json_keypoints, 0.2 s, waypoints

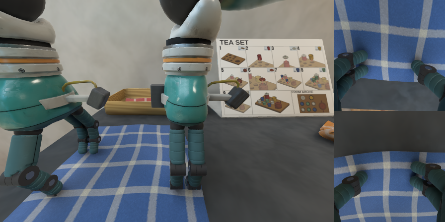R 342 -24 817, -1 1 -100, -100 -1 1, 59, tips 0 -39 146, 12 37 146, -12 36 147. L 335 163 817, 2 0 -100, -100 -1 -2, 60, tips 0 39 146, 12 -37 147, -12 -38 147. Base. Head 0 23. Camera 192 0 975, 92 0 -39, 0 -100 0
{"right": {"points": [343.3, -24.5, 937.2, 381.3, -23.3, 816.7, 302.4, -23.9, 817.7], "thumb": [0.0, -39.3, 145.5], "index": [11.5, 36.9, 146.5], "middle": [-11.5, 36.5, 146.9]}, "left": {"points": [333.4, 162.5, 936.9, 295.5, 162.5, 816.3, 375.2, 163.4, 817.6], "thumb": [0.0, 39.2, 145.7], "index": [11.5, -37.4, 146.8], "middle": [-11.5, -37.8, 146.7]}, "base": [0.0, 0.0, 0.000], "head": [0.000, 0.399]}

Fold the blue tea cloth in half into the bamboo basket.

{"right": {"points": [344.1, -24.5, 934.7, 376.0, -23.3, 814.1, 308.0, -23.9, 815.3], "thumb": [0.0, -30.0, 144.0], "index": [11.5, 30.7, 145.5], "middle": [-11.5, 30.8, 145.8]}, "left": {"points": [333.3, 163.5, 934.8, 301.4, 163.5, 814.2, 369.6, 164.4, 815.5], "thumb": [0.0, 29.8, 144.2], "index": [11.5, -31.2, 145.8], "middle": [-11.5, -31.1, 145.7]}, "base": [0.0, 0.2, 0.000], "head": [0.000, 0.400]}
